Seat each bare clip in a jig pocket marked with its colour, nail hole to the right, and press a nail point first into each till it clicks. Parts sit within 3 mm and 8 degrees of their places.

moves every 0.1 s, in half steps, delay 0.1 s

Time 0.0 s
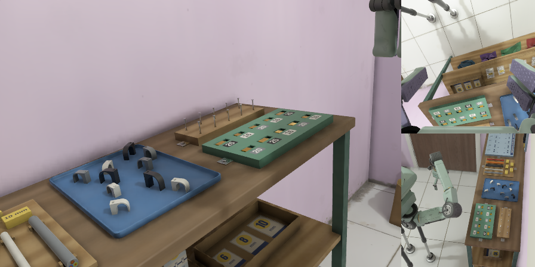C520 R560516338500600500410500457120e587490417

hold
B503503504
B509509514
B518518527
B526527539
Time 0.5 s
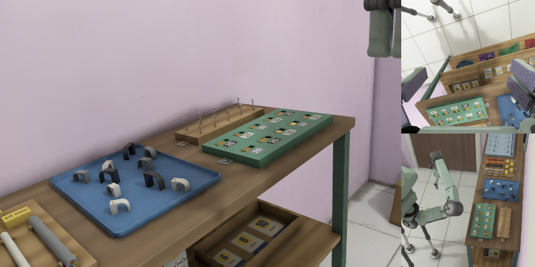C520 R554516336499600500412499453120e578490415

B531534548
B533537552
B535538554
B534536552
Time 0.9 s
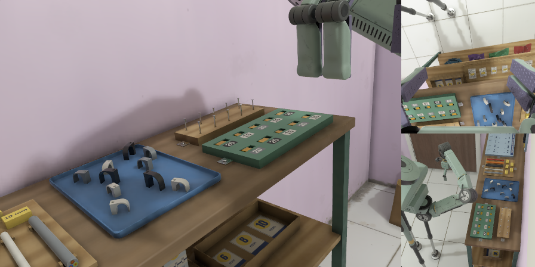C520 R530516324500600500420500440120e541490407

B530532547
B524526538
B516517525
B507507511
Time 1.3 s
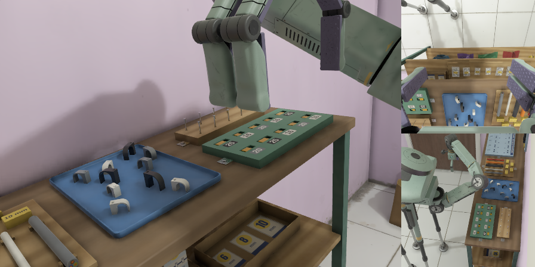C520 R513516313500600500427500431120e515490397

hold
hold
hold
hold
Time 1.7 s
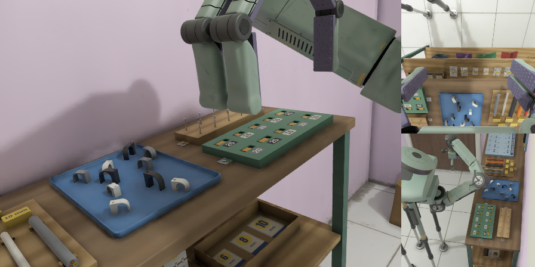C520 R513516313500600500428500431120e514490396

hold
R497492506500498500460
R492484515500496500460
R478492539500492500460
R463506564500488500460
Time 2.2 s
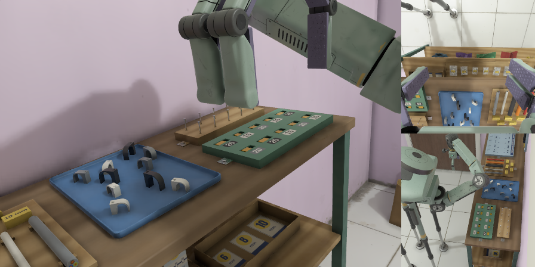C520 R512514316500600500429500429110e515492399

R447532590500484500460e530540575
R439558605500480500460e565528596
R434580616500476500460e581528600
R432592618500476500460e578536588
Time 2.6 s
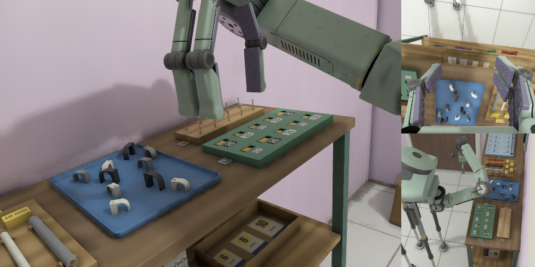C520 R500523336500600499439500421075e526500418

R432600618500476500460e574536575
R435598611500478502468e567534559
R446586594502480502500e551526541
R458572575502484502500e531532529
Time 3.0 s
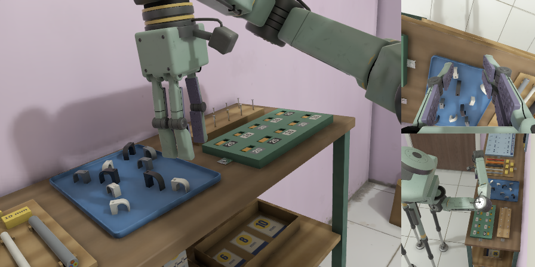C520 R486544361501600499454500411038e540508431

R473550547502490502500
R484526524500496502500
R493508507
hold
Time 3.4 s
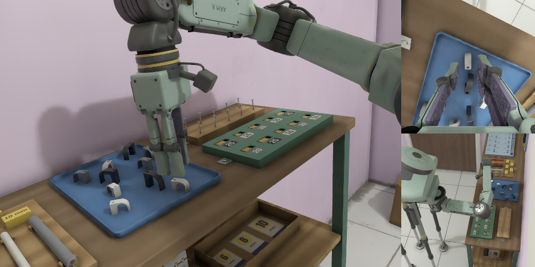C520 R481553370501600499460500409029e542513434

hold
hold
hold
R502514498
R504530498500502500500
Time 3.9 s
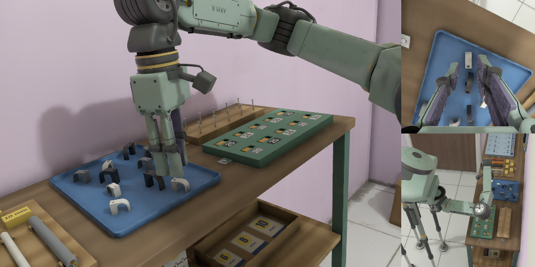C520 R481553370500600500460500409029e542513434

R502532498
R500524498
R500514500
hold
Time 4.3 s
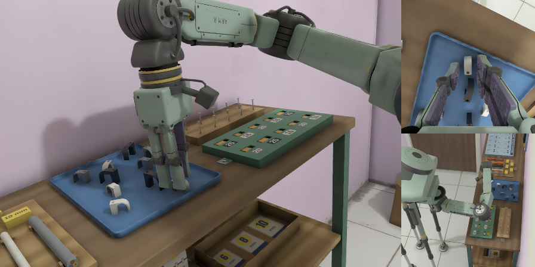C520 R481560370500600500459500409029e542516434

hold
hold
R500500500500500500479
hold
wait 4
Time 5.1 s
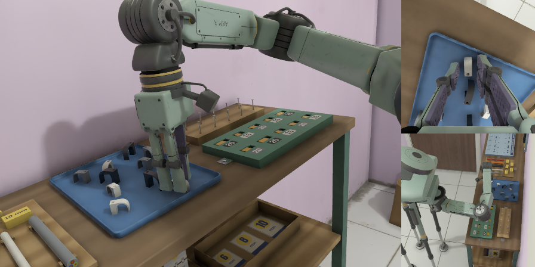C520 R481560370500600500459500409026e542516434

hold
hold
hold
hold
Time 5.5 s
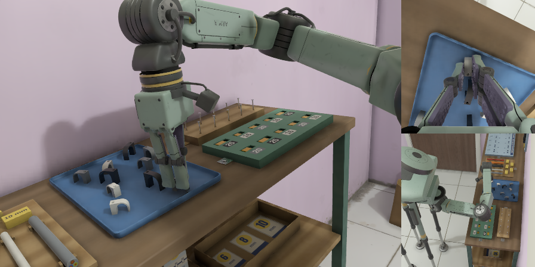C520 R481560370500600500459500409012e542516434

R502492500500502500495
R504482504500504500500
R520470520500516500500
R545460543500536500500
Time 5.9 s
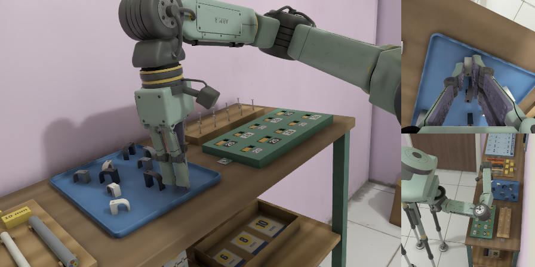C520 R482557370500600500456500410012e545514435

R570462567500554500500
R587480581500566500500
R594496587500574498500
R598500590500576498500
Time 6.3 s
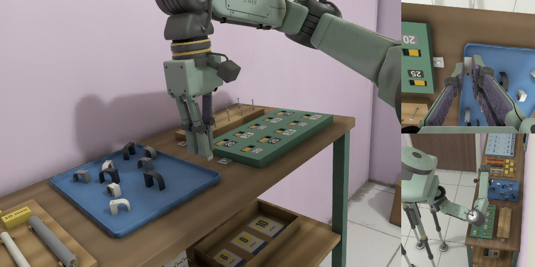C520 R498551385499600500423499436012e571511441

R598500592500576498500
R598500592500576498500e653496484
R594500590500576498500e656468457
R598500590502576498500e651470444
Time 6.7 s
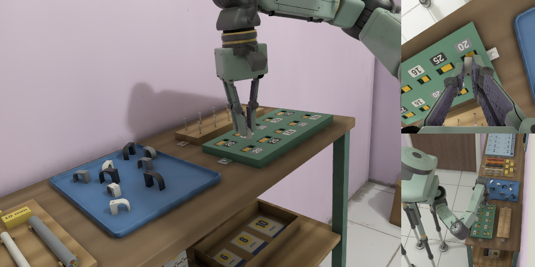C520 R519551405499600499401499487012e605510438

R598500590502576498500e635490441
R596502590500576498500e614506441
R594502589500574498500e600508441
R590504585500570498500e582506443
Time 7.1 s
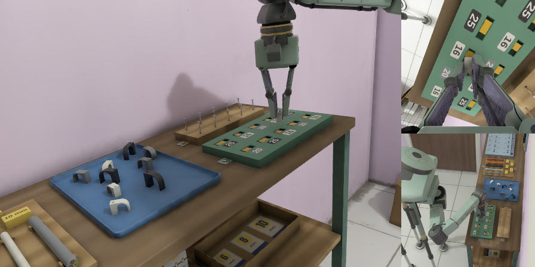C520 R540551424500600499410500543012e631510424

R570510567502554498500
R545518543502534500500
R520516520502516500500
hold
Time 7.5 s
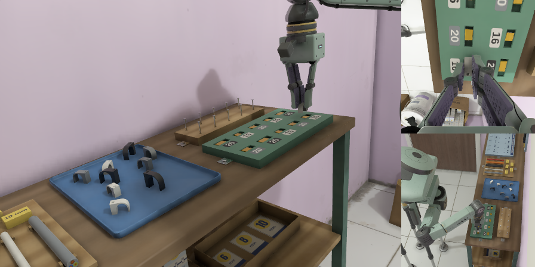C520 R553554436500600500430500571012e640512417

R500500502
R500500502500500500500
hold
hold
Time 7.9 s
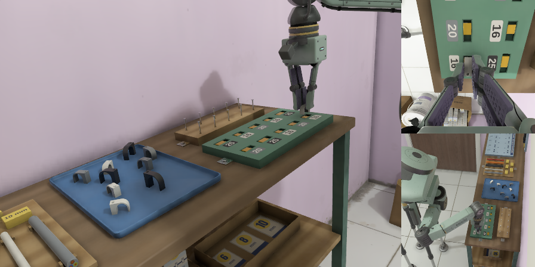C520 R554554436500600500431500572012e640512417

R500506500
R502512500
R504518500
R502518500
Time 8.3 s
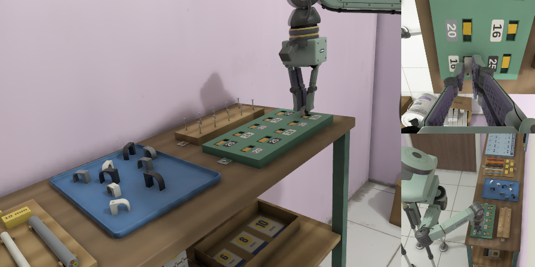C520 R554556436500600500431500572012e641513417

R500510498
hold
R500502500
hold
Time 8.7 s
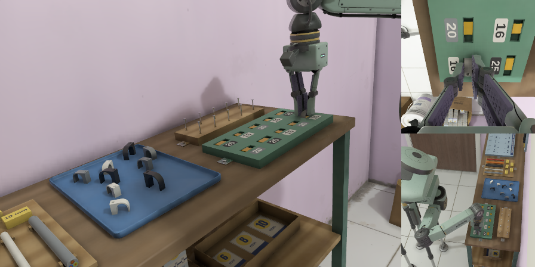C520 R554558436500600500431500572012e641513417

R500502500500500500516
hold
hold
hold
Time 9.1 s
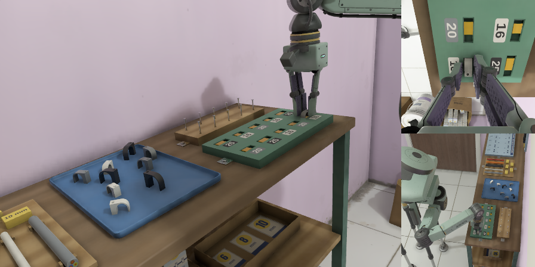C520 R554558436500600500431500572026e641514417

hold
hold
R500498500
R500486500
R498474498500498500500
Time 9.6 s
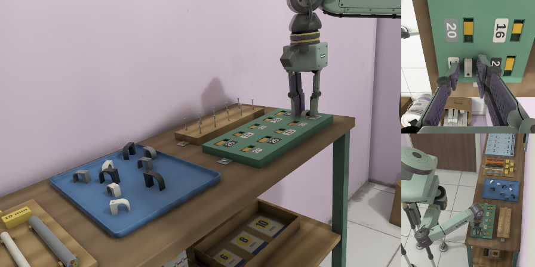C520 R554557436500600500431500572028e641513417

R487464491500492500500
R472462479500484500500
R443474460500468500500
R415490439500450498500
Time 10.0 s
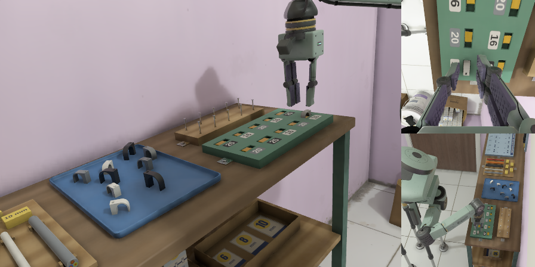C520 R547550432500600500422500562028e635509421

R399500424500440498500
R397502422500438500500e393482556
R395500423498438502500e385484549
R395500421498438502500
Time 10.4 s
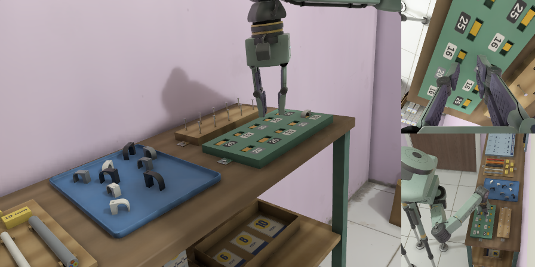C520 R525550415501600500402501521028e612505434

R393502419498436502500
R395500423500438502500
R395500423500438502500
R393500423500438502500
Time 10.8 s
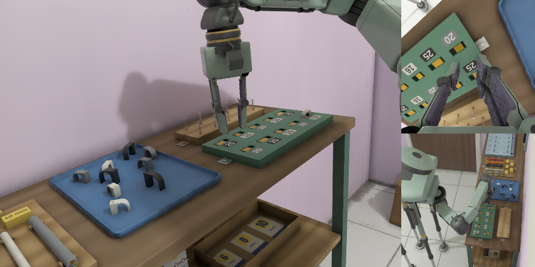C520 R505550400500600501402501480028e588504439

R393502421498436500500
R395502423498438500500
R400504426500442502500
R408508433500446504500e393506461
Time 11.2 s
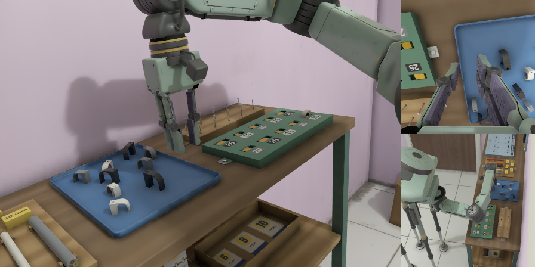C520 R479550381501600500426501433028e550505434

R437514454498462502500
R465516478498480502500
R485512492
hold
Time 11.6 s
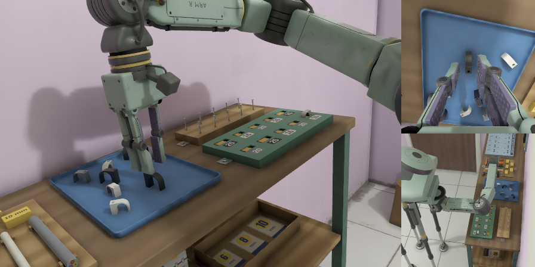C520 R470553374501600500440500420028e539507430

hold
hold
hold
hold
R500500502
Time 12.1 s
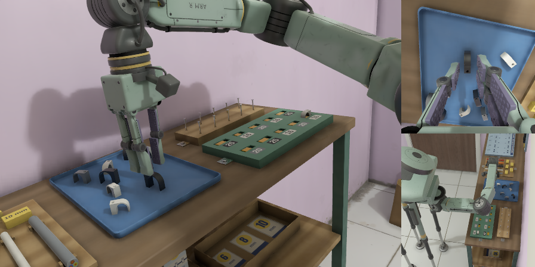C520 R470553374500600500440500420028e539507430

hold
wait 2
R502514500
R502528500502498500500
R502530500
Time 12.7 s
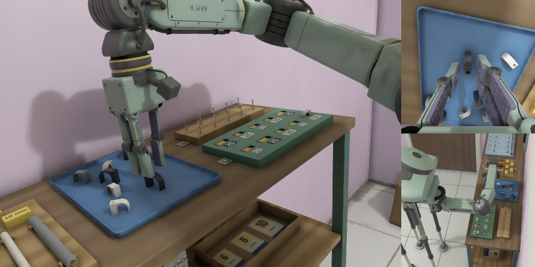C520 R470556374500600500440500420028e540508431

R502522498500500500500
R500512500
hold
hold
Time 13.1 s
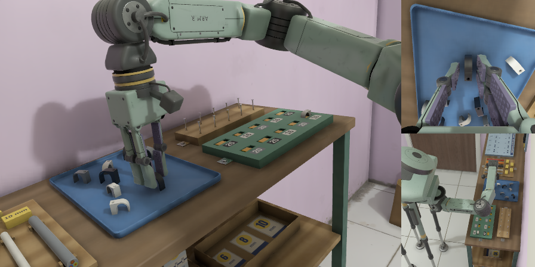C520 R470559374500600500440500420028e539509431

hold
R500500500500500500480
hold
hold
hold
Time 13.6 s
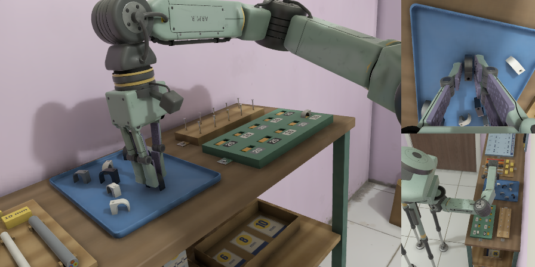C520 R470559374500600500440500420012e539509431

hold
hold
R500500500500500500495
hold
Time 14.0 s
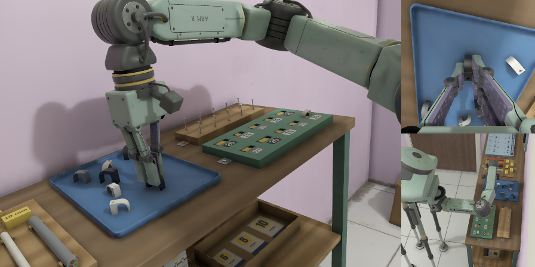C520 R470559374500600500440500420012e539509431

R502494502
R504484504500502500500
R518470518500512500500
R539458542500528500500
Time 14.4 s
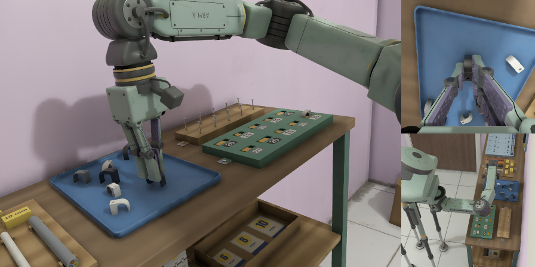C520 R472556376500600500437500422011e542508432

R561462566500542500500
R577480582500554500500
R584496588500560498500
R586500591500560498500
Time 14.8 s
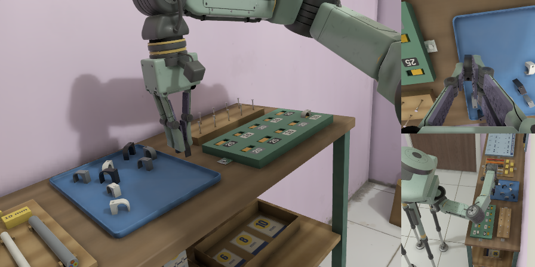C520 R487550392499600500413499451011e564505438

R588500593500560498500
R590500593500562498500
R588500593500562498500e624496491
R586500591500560498500
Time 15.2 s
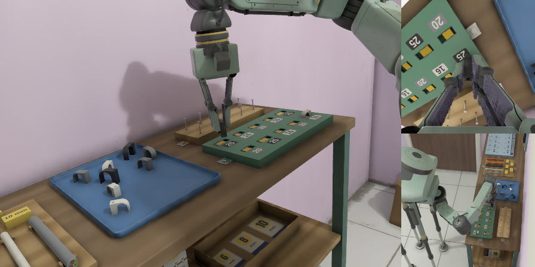C520 R507550412499600500400499495011e592505439

R588500593500562498500
R586502589502560498500
R586502591502562498500
R588500593500562500500
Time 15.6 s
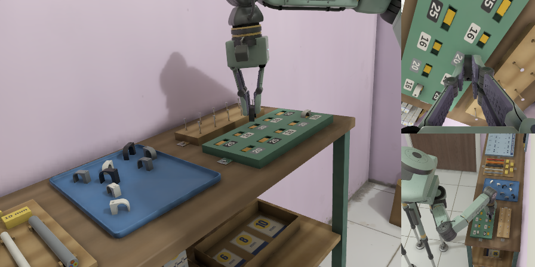C520 R526550432500600500409500541011e615506433

R580502586500556500500
R570506575502548498500
R548510551502534498500
R523516526502518498500
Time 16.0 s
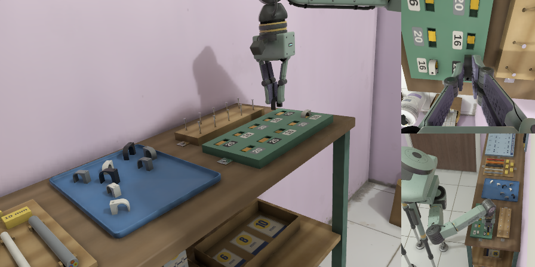C520 R541552448500600499429500570011e627508426

R507514509
R500506502500500500500
hold
hold
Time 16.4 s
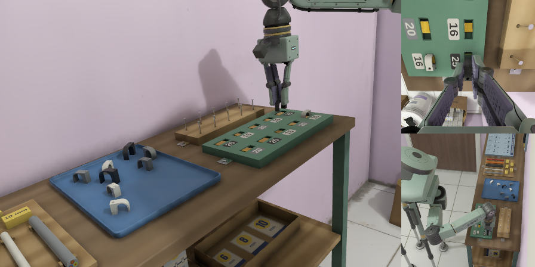C520 R542553449500600500431500572011e628508426

hold
hold
hold
R500500498
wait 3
R500506500
R498514500
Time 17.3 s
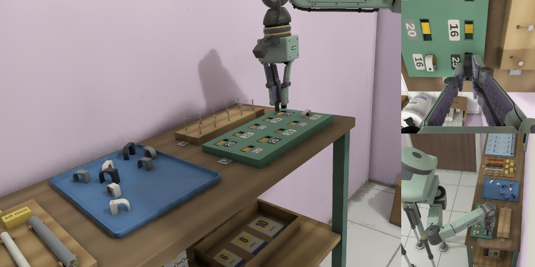C520 R542554449500600500431500572011e628508426

R498518502
R500518502
R500512500
hold
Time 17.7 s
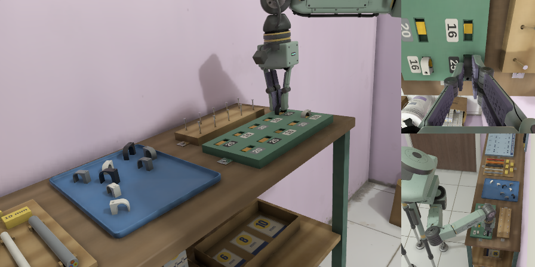C520 R542557449500600500431500572011e628510427

hold
R500502500500500500517
hold
hold
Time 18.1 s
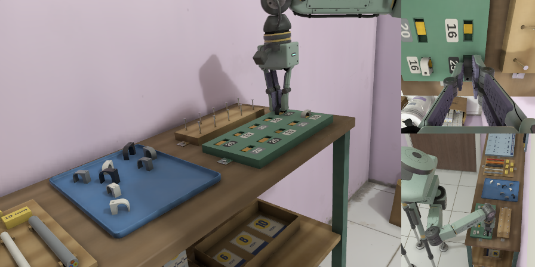C520 R542557449500600500431500572019e628510427

hold
hold
hold
R500492500
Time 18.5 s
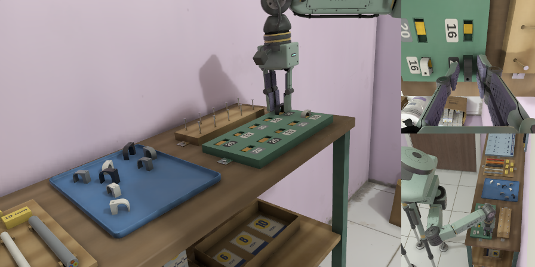C520 R542557449500600500431500572029e628510427

R500480500
R485466492500498500500
R459454478500492500500e465466508
R430458463500486500500
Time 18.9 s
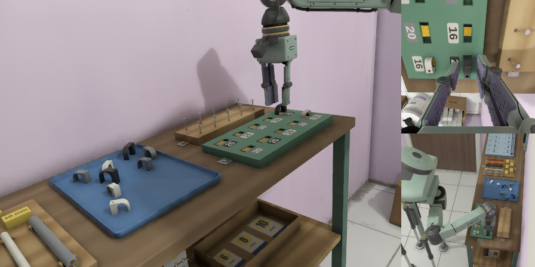C520 R538550447500600500429500570029e625506427

R402478448500482500500
R387496442500480500500
R383500438500478500500
R383498436500478500500
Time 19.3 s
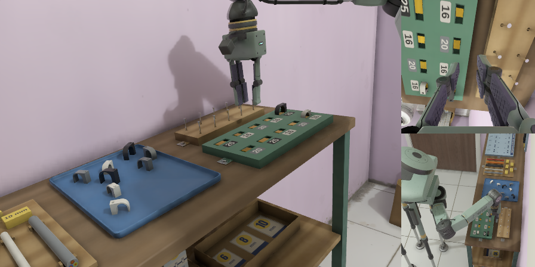C520 R515547435501600500419501559029e604501434

R380500434500478502500
R381500436500476502500e375510517
R381502438500476502500e369522512
R379502437500478502500e367516498
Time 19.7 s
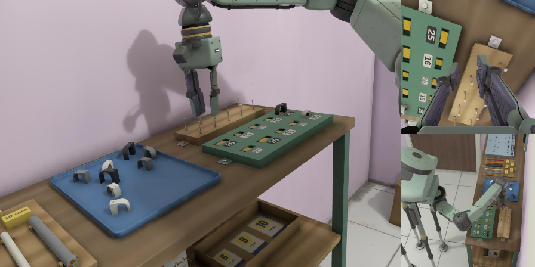C520 R489547421501600500410501544029e576501438

R381502436500478502500
R381500436500476502500
R381502436500478502500
R383508438500478502500
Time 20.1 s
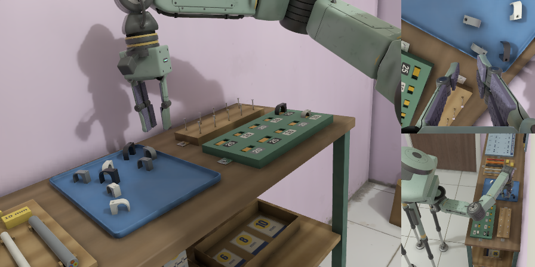C520 R462547407501600500404501528029e547502432

R389520443500478502500
R411526455500484502500
R445526474502490502500
R475518489
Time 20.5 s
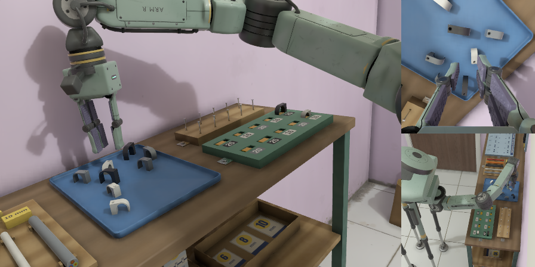C520 R444552397501600500401501516029e528506423

R492508499
hold
hold
hold
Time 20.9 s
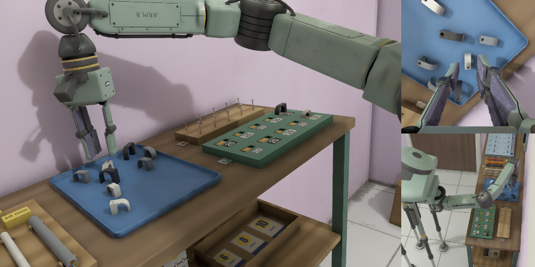C520 R443553397500600500401500515029e528507422

hold
hold
R500500502
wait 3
R502516500498496500500
R502532500498494500500
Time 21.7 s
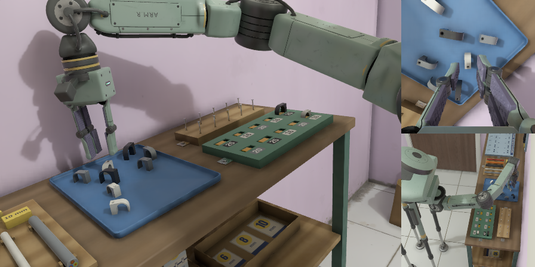C520 R443553397500600500401500515029e528507423

R502534500500494500500
R500524500
R500512500
hold
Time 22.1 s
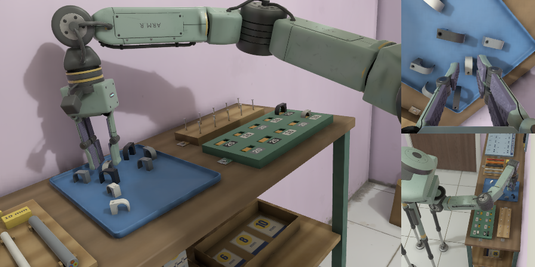C520 R443559397500600500401500512029e528510424

hold
R500500500
R500500500500500500479
hold
hold
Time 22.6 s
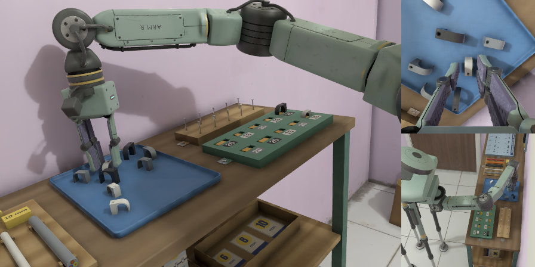C520 R443560397500600500401500512025e528510424

hold
hold
hold
hold
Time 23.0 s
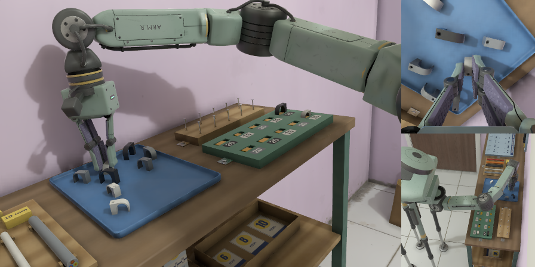C520 R443560397500600500401500512012e528510424

R500500500500500500495
R500498500
R500488500
R506474503500502500500
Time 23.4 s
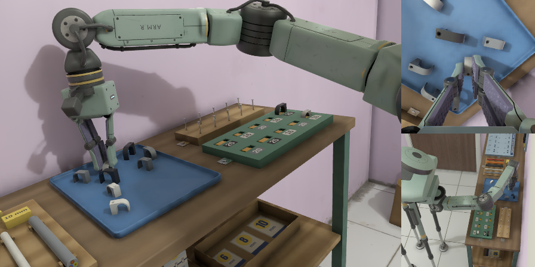C520 R443559397500600500401500512012e528509424

R528454515500508500500
R555440528500512500500
R589452543500518500500
R610478553500524500500
